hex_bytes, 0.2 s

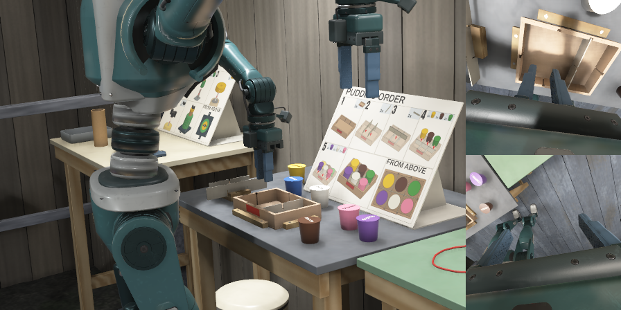R 201 192 1304, 0 100 0, 21 0 -98, 110. L 49 476 1831, 0 100 -1, 50 -1 -87, 24. Base. Camera 1367, -1 22 97, 100 6 0

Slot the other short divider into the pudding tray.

8008008008008008000007EB5A67F6800800800C79800800800
